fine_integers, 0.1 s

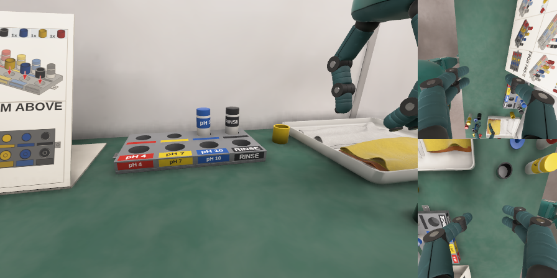R 371 -242 956, 0 -1 -100, -100 0 0, 53, tips 0 -36 145, 12 34 146, -12 34 146. L 370 249 1152, 0 1 -100, 100 -1 0, 64, tips 0 41 145, 12 -40 147, -12 -40 147. Base. Head -12 20. Camera 193 -19 998, 92 -20 -34, -21 -98 0
37057,-24152,95602,22162,-22201,77,5336,0,-3607,14541,1151,3445,14650,-1152,3433,14627,36965,24876,115171,-22310,-22058,-72,6407,0,4107,14538,1151,-4008,14666,-1152,-4012,14670,0,0,0,-2101,3502

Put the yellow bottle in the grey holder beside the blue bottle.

37071,-24167,95620,22156,-22195,77,5351,0,-3571,14546,1152,3479,14654,-1152,3467,14632,36936,24857,115190,-22314,-22055,-80,6487,0,4135,14540,1152,-4053,14691,-1151,-4058,14695,-156,-133,0,-2099,3502
